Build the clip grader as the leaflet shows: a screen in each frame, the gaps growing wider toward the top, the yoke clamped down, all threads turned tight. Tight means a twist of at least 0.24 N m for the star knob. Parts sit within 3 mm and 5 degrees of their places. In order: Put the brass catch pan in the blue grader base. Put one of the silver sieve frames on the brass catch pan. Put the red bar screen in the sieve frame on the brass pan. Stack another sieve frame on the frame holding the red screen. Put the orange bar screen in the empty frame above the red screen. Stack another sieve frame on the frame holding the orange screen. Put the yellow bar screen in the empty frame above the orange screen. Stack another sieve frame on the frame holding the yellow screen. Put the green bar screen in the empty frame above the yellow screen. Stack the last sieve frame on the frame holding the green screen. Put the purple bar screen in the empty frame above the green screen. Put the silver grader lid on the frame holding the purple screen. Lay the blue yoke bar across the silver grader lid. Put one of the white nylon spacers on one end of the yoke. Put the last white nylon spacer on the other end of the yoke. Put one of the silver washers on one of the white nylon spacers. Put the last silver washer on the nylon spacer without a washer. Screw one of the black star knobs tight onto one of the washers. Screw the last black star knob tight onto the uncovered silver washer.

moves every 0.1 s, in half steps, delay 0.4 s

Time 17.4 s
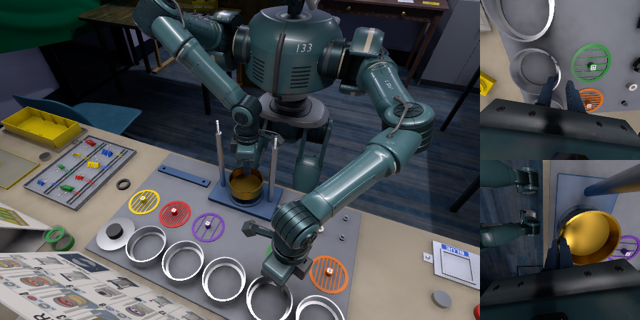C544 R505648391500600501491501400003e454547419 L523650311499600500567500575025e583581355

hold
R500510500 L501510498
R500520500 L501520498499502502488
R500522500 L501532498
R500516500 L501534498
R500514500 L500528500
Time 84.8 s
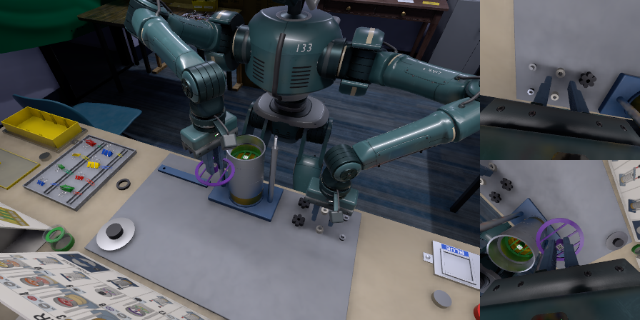C544 R488610359499600500428500431014e447548422 L554653349500600500409500541032e623571363

R530504536
R514502517
hold
hold
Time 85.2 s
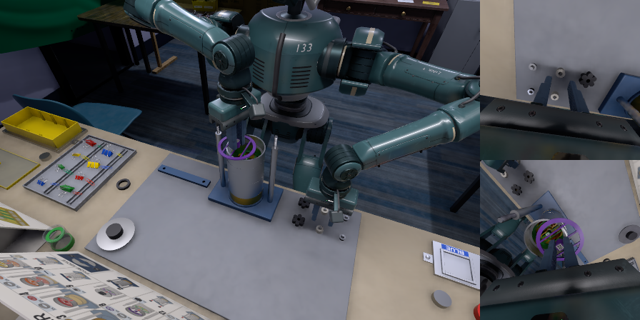C544 R501606374499600500428499431014e448542426 L554653349500600500409500541032e623571363

hold
hold
hold
hold
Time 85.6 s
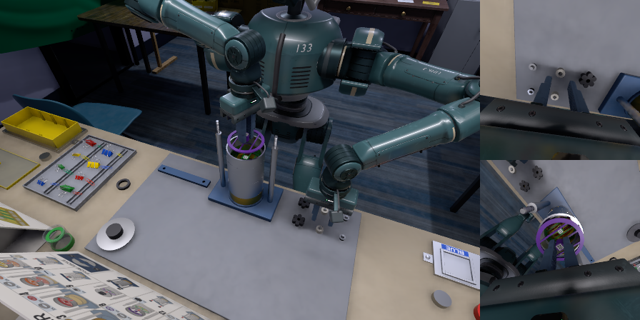C544 R505606378499600501428500431014e448540427 L554653349500600500409500541032e623571363

R500512500
R500524500
R500524500
R501514498
R501512498
R500516500
R500524500
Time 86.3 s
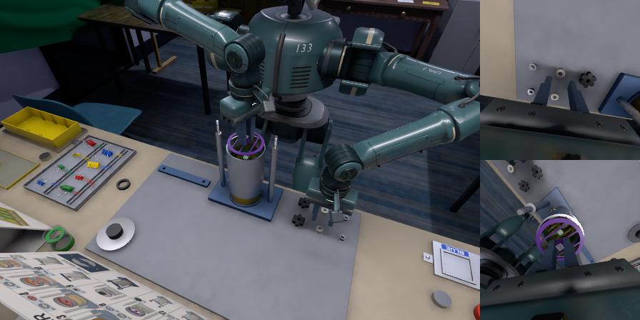C544 R504609378499600501428500431014e448541426 L554653349500600500409500541032e623571363

R500532500
R500530500
R500520500
hold
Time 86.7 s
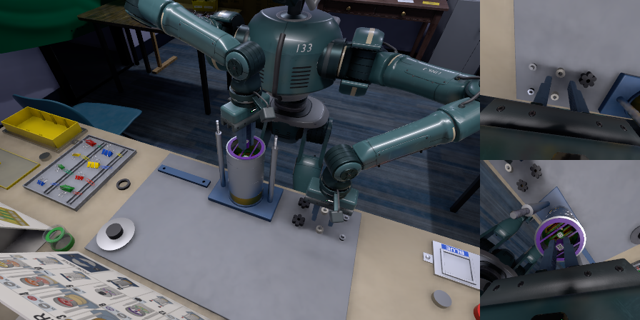C544 R505612378499600500428500431014e448542425 L554653349500600500409500541032e623571363

hold
hold
R500502500500500500512
hold
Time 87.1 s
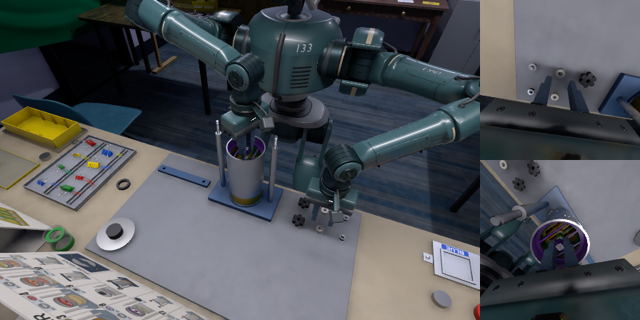C544 R504618378499600501428500431014e448545424 L554653349500600500409500541032e623571363

hold
hold
hold
hold
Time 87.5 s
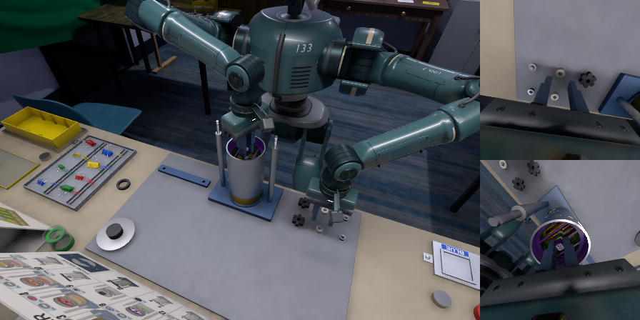C544 R505618378499600501428500431020e448545424 L554653349500600500409500541032e623571363

R500482500
R496464499500502500528
R478456492497506500500
R454458483494514501500
R425472474493524502500e470488533
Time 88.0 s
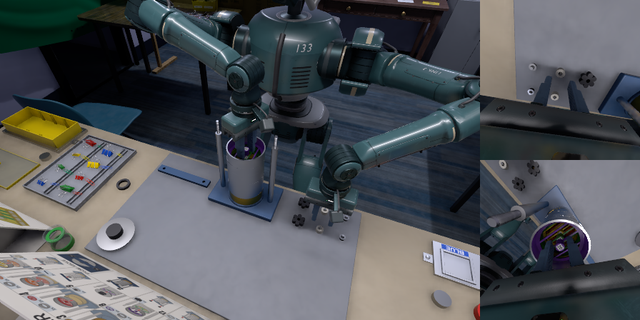C544 R505618378499600501428500431026e448545424 L554653349500600500409500541032e623571363

R404488465493530502500e466496532
R398506463492532501500
R402522465490534500500
R406536466487534500500
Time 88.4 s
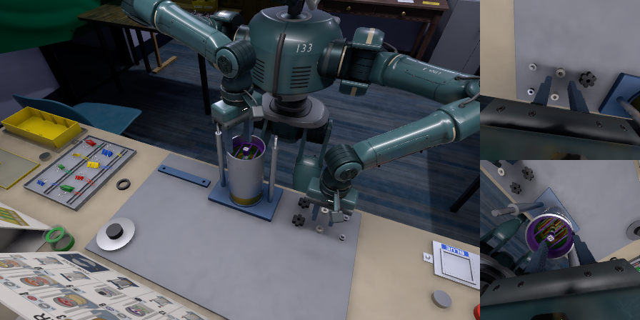C544 R498609376499600498423498436054e445542428 L554653349500600500409500541032e623571363

R409548466487536500500
R407556465488536498500
R410560467487536497500
R409562466487536497500
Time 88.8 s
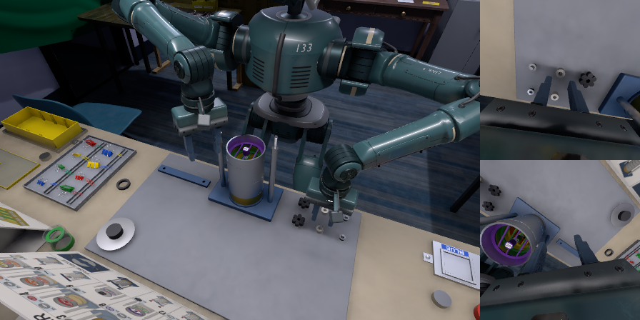C544 R480611369498600493411495454054e437544434 L554653349500600500409500541032e623571363

R409560466487536497500
R407560467487536497500
R409560469486536499500e477548502
R407562467486536499500e481550497
